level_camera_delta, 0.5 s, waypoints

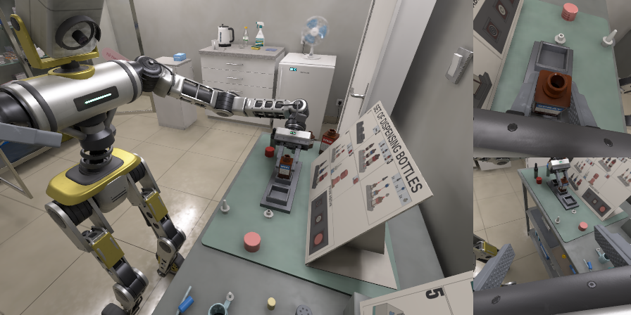R -303 182 321, 67 52 52, 72 -31 -62, 110. L 156 443 602, -29 59 -76, -94 0 35, 38. Camera 525, 0 56 83, 100 0 0

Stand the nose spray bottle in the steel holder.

R500500500500500500500 L500513500500500500490
